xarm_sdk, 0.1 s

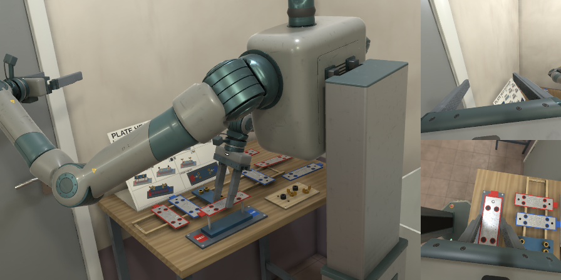R 364 5 103, 6 36 -93, 98 -19 -1, 55. L 745 267 536, 37 -93 -7, -93 -37 1, 128. Base. Camera -593 990 864, 66 -66 -37, -73 -68 -9
right.set_servo_cartesian([363.8, 5.0, 103.0, -179.4, -21.4, 78.7])
right.set_gripper_position(365)
left.set_servo_cartesian([744.6, 266.9, 536.0, 172.5, -85.7, -60.9])
left.set_gripper_position(850)
base.move(0.0, 0.0, 0.0)

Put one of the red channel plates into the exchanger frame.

right.set_servo_cartesian([363.8, 4.9, 91.2, -179.4, -21.4, 78.6])
right.set_gripper_position(280)
left.set_servo_cartesian([744.4, 267.1, 536.0, 173.3, -85.8, -61.6])
base.move(0.0, 0.1, 0.0)
